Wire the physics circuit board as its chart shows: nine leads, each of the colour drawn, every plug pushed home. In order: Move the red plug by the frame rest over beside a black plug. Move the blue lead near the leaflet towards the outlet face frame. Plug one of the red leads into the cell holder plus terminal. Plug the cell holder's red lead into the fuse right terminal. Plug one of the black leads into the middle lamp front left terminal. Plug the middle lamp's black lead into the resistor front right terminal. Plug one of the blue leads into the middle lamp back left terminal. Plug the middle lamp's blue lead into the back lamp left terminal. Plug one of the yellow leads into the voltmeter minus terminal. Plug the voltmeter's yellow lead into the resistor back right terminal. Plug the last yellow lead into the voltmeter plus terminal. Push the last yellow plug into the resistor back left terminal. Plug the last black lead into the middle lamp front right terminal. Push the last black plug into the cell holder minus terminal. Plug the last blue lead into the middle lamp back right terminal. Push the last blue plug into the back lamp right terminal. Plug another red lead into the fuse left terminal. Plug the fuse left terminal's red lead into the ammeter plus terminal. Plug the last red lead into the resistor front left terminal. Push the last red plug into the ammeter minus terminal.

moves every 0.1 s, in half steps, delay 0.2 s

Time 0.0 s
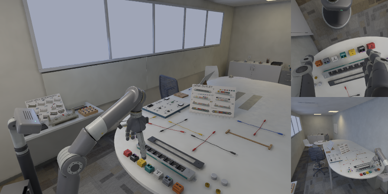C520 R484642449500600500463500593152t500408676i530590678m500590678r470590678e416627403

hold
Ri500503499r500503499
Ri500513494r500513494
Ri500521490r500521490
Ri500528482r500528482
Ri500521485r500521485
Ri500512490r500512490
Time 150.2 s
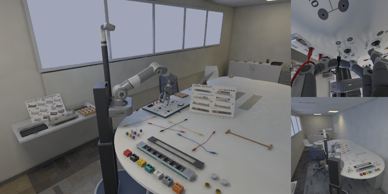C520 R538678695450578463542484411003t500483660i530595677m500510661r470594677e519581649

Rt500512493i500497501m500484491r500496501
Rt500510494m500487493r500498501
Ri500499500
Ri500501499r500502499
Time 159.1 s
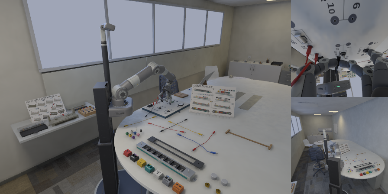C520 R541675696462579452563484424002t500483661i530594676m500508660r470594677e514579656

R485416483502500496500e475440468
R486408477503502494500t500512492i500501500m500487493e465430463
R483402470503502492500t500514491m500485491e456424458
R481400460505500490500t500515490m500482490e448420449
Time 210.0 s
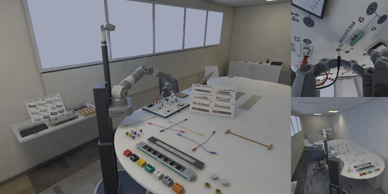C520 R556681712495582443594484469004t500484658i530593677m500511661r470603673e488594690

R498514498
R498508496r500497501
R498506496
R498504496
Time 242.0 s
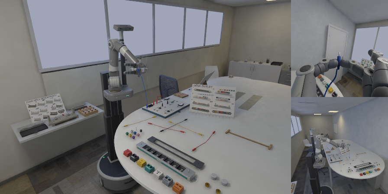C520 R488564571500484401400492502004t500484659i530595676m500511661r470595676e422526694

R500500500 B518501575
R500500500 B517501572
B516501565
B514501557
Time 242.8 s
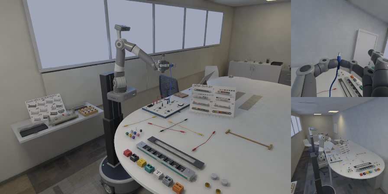C520 R550564605539484409408492462004t500484659i530595676m500511661r470595676e440526692

R496498498
hold
hold
hold
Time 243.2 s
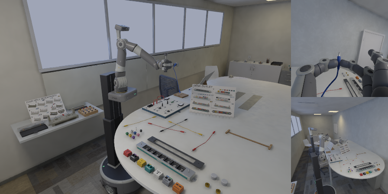C520 R556564611544484412410492457004t500484659i530595676m500511661r470595676e442526692

hold
hold
hold
hold
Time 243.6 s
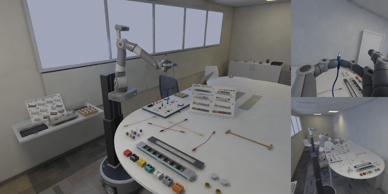C520 R556564611544484412410492457004t500484659i530595676m500511661r470595676e442526692

hold
hold
hold
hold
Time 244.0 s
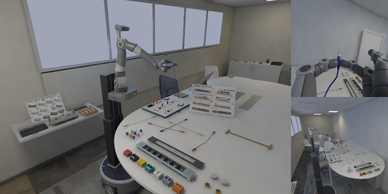C520 R556564610544484412410492457004t500484659i530595676m500511661r470595676e442526692

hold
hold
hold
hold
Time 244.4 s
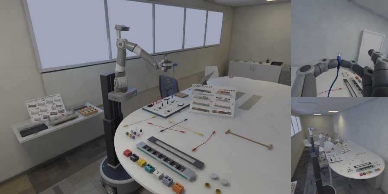C520 R556564610544484412410492457004t500484659i530595676m500511661r470595676e442526692

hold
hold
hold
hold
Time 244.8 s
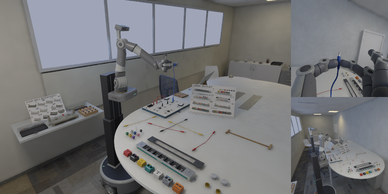C520 R556564610544484412410492457004t500484659i530595676m500511661r470595676e442526692

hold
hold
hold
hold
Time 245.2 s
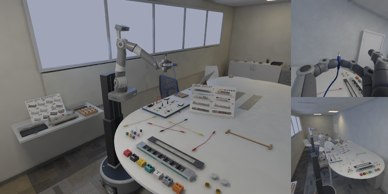C520 R556564610544484412410492457004t500484659i530595676m500511661r470595676e442526692

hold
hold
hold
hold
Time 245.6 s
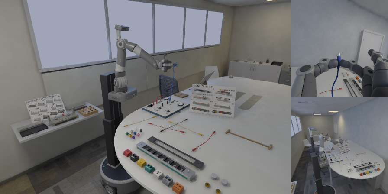C520 R556564610544484412410492457004t500484659i530595676m500511661r470595676e442526692

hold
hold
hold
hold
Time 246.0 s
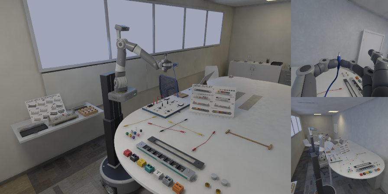C520 R556564610544484412410492457004t500484659i530595676m500511661r470595676e442526692

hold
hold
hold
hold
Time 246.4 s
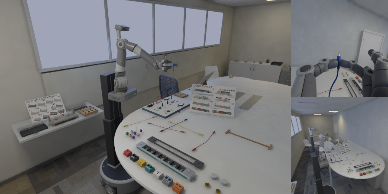C520 R556564610544484412410492457004t500484659i530595676m500511661r470595676e442526692

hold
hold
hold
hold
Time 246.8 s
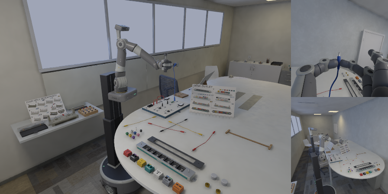C520 R556564610544484412410492457004t500484659i530595676m500511661r470595676e442526692

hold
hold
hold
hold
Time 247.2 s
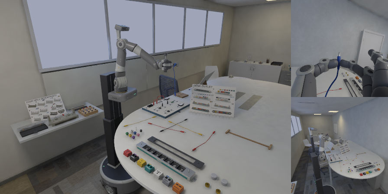C520 R556564610544484412410492457004t500484659i530595676m500511661r470595676e442526692

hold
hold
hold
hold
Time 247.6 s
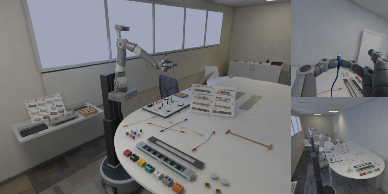C520 R556564610544484412410492457004t500484659i530595676m500511661r470595676e442526692

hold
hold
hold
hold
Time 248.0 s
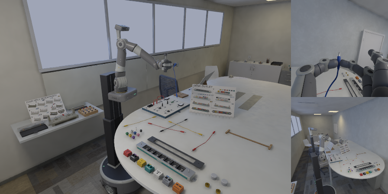C520 R556564610544484412410492457004t500484659i530595676m500511661r470595676e442526692

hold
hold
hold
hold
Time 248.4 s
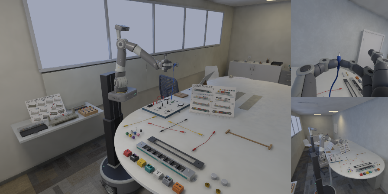C520 R556564610544484412410492457004t500484659i530595676m500511661r470595676e442526692

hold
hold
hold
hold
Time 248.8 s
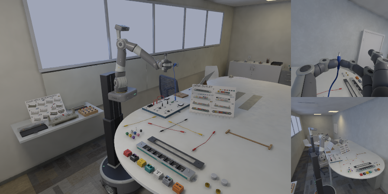C520 R556564610544484412410492457004t500484659i530595676m500511661r470595676e442526692

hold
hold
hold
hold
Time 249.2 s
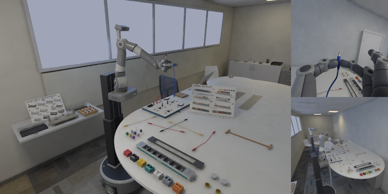C520 R556564610544484412410492457004t500484659i530595676m500511661r470595676e442526692

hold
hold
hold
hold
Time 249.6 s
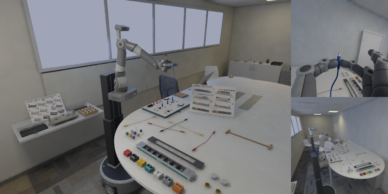C520 R556564610544484412410492457004t500484659i530595676m500511661r470595676e442526692

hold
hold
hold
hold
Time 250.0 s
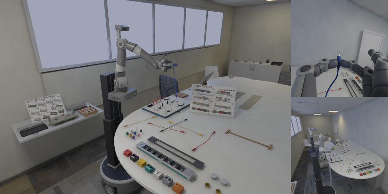C520 R556564610544484412410492457004t500484659i530595676m500511661r470595676e442526692

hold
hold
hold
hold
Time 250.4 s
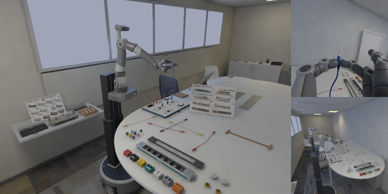C520 R556564610544484412410492457004t500484659i530595676m500511661r470595676e442526692

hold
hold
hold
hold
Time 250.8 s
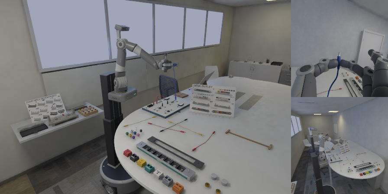C520 R556564610544484412410492457004t500484659i530595676m500511661r470595676e442526692

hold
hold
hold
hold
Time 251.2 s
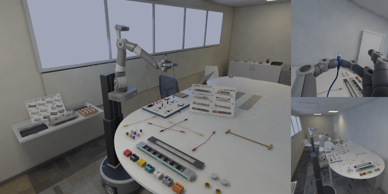C520 R556564610544484412410492457004t500484659i530595676m500511661r470595676e442526692

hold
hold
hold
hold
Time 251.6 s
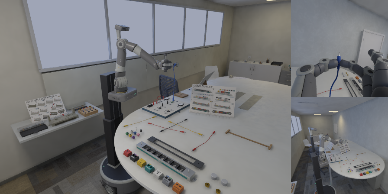C520 R556564610544484412410492457004t500484659i530595676m500511661r470595676e442526692

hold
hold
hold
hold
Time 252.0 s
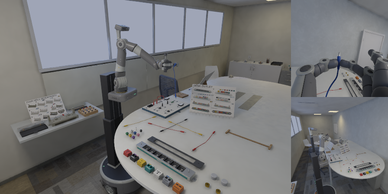C520 R556564610544484412410492457004t500484659i530595676m500511661r470595676e442526692

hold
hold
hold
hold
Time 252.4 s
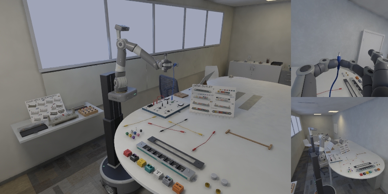C520 R556564610544484412410492457004t500484659i530595676m500511661r470595676e442526692

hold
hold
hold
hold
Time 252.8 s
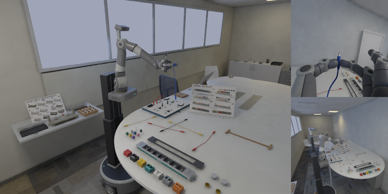C520 R556564610544484412410492457004t500484659i530595676m500511661r470595676e442526692

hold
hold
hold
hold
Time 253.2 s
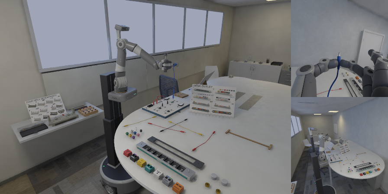C520 R556564610544484412410492457004t500484659i530595676m500511661r470595676e442526692

R500496502
R502494502
R504496502500500504500
R506500503499500508500
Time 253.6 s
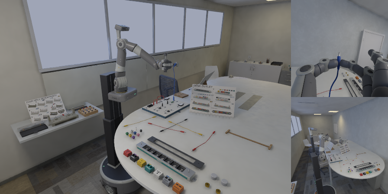C520 R556564610544484412410492457004t500484659i530595676m500511661r470595676e442525692

R510504503499502512500
R513508507498502518500
R519514510498502524500t500508495m500486491
R523516514497502530500
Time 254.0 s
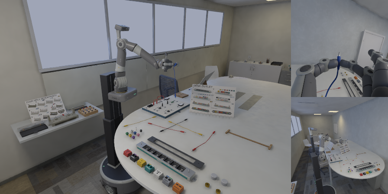C520 R557564611544486411411486457004t500484659i530595676m500511661r470595676e442526692

R529518517497502534500t500510494m500483489
R532522519496502540500t500511493m500481487
R534528523496500546500t500513492m500479485
R536532527496498550500t500514491m500477484
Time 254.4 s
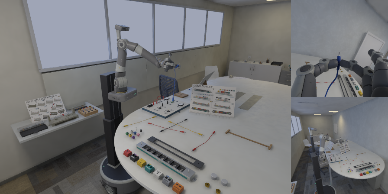C520 R562567614545494411415466460004t500484659i530595676m500511661r470595676e445526690

R537534531495496554500t500516490m500475482
R539536534493494558500
R535536533493492558500
R533534535495490556500
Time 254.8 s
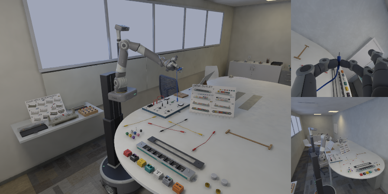C520 R570574620545508411435435461004t500484659i530595676m500511661r470595676e450527686

R529532535495486556500
R527534535495484556500
R525534534493484556500e524512476
R523536534495482556500
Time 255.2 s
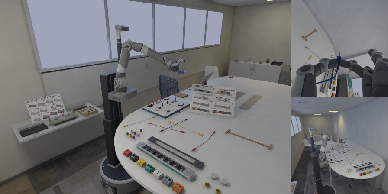C520 R577582627545521413467414462004t500484659i530595676m500511661r470595676e455529682

R519534532495478554500
R515532531495476552500
R511534529495476552500
R512534527495474552500
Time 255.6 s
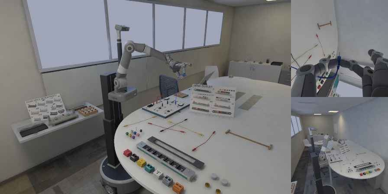C520 R583591636544539419518408466004t500484659i530595676m500511661r470595676e461532677

R512536525496470550500
R508534523496468548500
R504534520498468548500e517514469
R505536516498468546500e517518465
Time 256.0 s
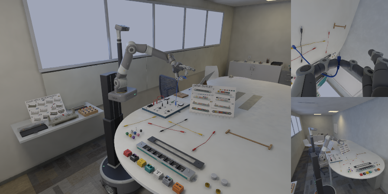C520 R586599642541553426559422477004t500484659i530595676m500511661r470595676e465534674

R507538513498466544500e517518467
R507538511498464540500e519520468
R509538511499466536500e521522466
R509538509499470532500e523526468
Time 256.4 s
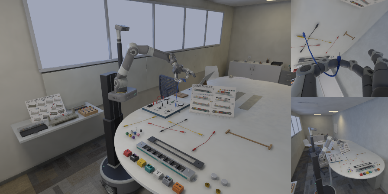C520 R587608647538566435586449498004t500484659i530595676m500511661r470595676e468538667

R512536505500472526500
R512534505500476522500
R512530503500480518500
R512526505501484514500
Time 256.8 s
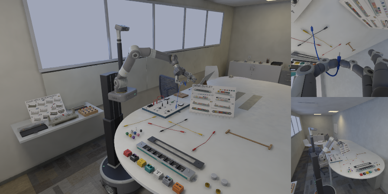C520 R589617649535574443594472521004t500484659i530595676m500511661r470595676e473543659

R512524503499488510500
R512518503499492506500
R508514503t500513491i500499501m500480486r500499501
R506510503500498500500t500510494i500496502m500485491r500496502
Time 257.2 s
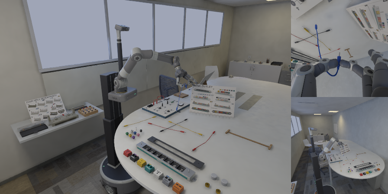C520 R592623650533578447593483533004t500484659i530595676m500511661r470595676e477548656

R504506502t500508495i500497501m500488493r500497501
Ri500499500r500499500
R500500500i500501500r500501499
hold
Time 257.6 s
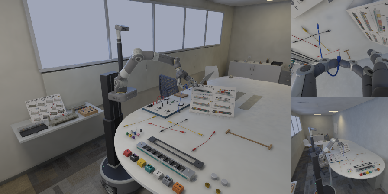C520 R594625650533579448592484535004t500484659i530592677m500511661r470592678e479549655

hold
R498506502i500501500r500502499
R494512503
R489520509
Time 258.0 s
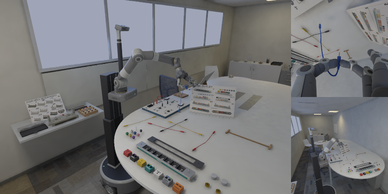C520 R594625650533579448592484535004t500484659i530593677m500511661r470593677e479549655

R483526513
R474534520
R465540527
R459548532500500502500
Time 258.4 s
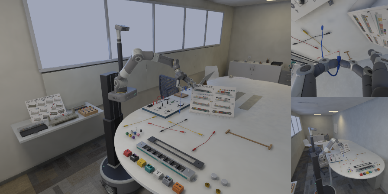C520 R591630652533579448592484535004t500484659i530594677m500511661r470594676e479549655

R452556540e495494506
R444564547t500509495m500486492e497494508
R437568551e499492514
R431572558t500510494i500500499m500484490e504492518
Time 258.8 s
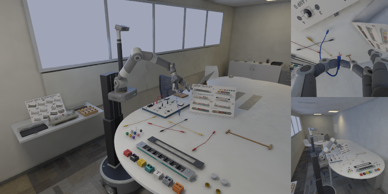C520 R582641660533579448592484535004t500484659i530594677m500511661r470594676e477547657

R426574562t500512492m500482488e510496521
R429572558t500513491m500480486e516500522
R433568552t500515490i500501500m500478484e524506520
R442562547t500516489m500475482e529510517
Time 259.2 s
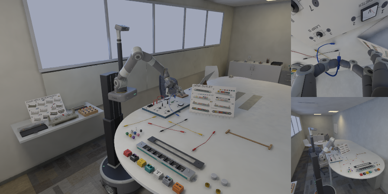C520 R567657672533579448592484535004t500484659i530594676m500511661r470594676e478546661

R450556542e529514517
R457546534e527514516
R463540529e525512512
R472532522t500515490i500499500m500477484e523512510
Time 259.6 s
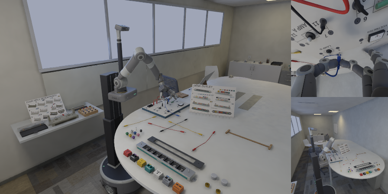C520 R555669682533579448592484535004t500484659i530595676m500511661r470594676e484548665

R480526516t500511493i500497501m500482489r500498501
R489520511t500508495i500496501m500488492r500497502
R493516505i500499501r500498501
Ri500501500r500501500
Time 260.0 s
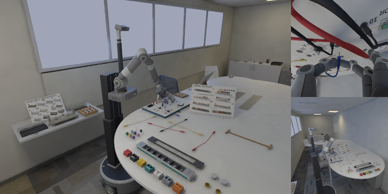C520 R547678688533579448592484535004t500484659i530594677m500511661r470594676e490550668

hold
hold
hold
hold
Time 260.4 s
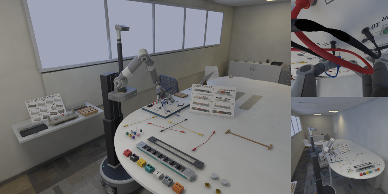C520 R547681689533579448592485535004t500484659i530593677m500511661r470594677e491551669

R498510498
R496518498
R498516496
R500510496
R500506496
